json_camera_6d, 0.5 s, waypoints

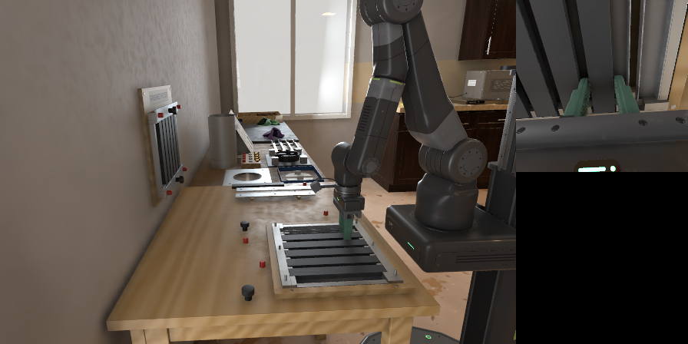R 247 176 922, 3 96 29, -3 -29 96, 32. Base. Camera 464, -3 -96 -29
{"arm": {"position": [0.247, 0.176, 0.922], "rotation": [-0.999, 0.036, -0.024, -0.033, -0.288, 0.957], "gripper": 0.032}, "base": [0.000, 0.000, 0.000]}

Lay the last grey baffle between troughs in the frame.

{"arm": {"position": [0.244, 0.148, 0.920], "rotation": [-0.999, 0.034, -0.025, -0.033, -0.286, 0.958], "gripper": 0.032}, "base": [0.000, 0.000, 0.000]}
